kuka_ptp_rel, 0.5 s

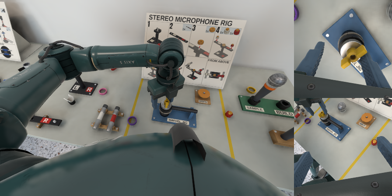R joints -4 52 51 137 -70 98 -12, 301 -295 286, 45 63 -64, 79 -61 -5, 110. L joints 73 20 -80 106 -104 98 123, 390 23 94, 0 0 -100, 64 -77 0, 62. Torso joints 324. Base. Head 13 53. Camera 101 17 494, 59 14 -80, 23 -97 0

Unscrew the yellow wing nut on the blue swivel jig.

R: PTP_REL {A1 -0.06, A2 -0.15, A3 0.19, A4 -0.04, A5 0.06, A6 0.15, A7 -0.11}
L: PTP_REL {A1 0.00, A2 7.20, A3 -0.43, A4 7.37, A5 1.39, A6 -0.61, A7 -15.12}
